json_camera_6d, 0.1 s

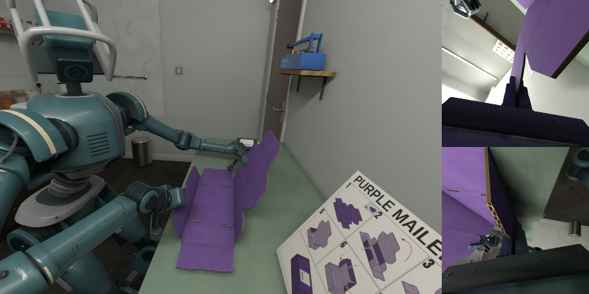R -128 188 661, 29 34 90, -93 33 17, 3. L 107 59 811, 5 18 -98, 89 44 13, 3. Base. Camera 469, 5 -93 -36
{"right": {"position": [-0.128, 0.188, 0.661], "rotation": [0.238, 0.882, -0.406, -0.928, 0.330, 0.174], "gripper": 0.003}, "left": {"position": [0.107, 0.059, 0.811], "rotation": [-0.460, 0.877, 0.139, 0.886, 0.444, 0.132], "gripper": 0.003}, "base": [0.000, 0.000, 0.000]}

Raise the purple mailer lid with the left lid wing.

{"right": {"position": [-0.127, 0.188, 0.662], "rotation": [0.243, 0.878, -0.413, -0.927, 0.336, 0.168], "gripper": 0.000}, "left": {"position": [0.107, 0.059, 0.810], "rotation": [-0.472, 0.871, 0.135, 0.879, 0.456, 0.138], "gripper": 0.000}, "base": [0.000, 0.000, 0.000]}
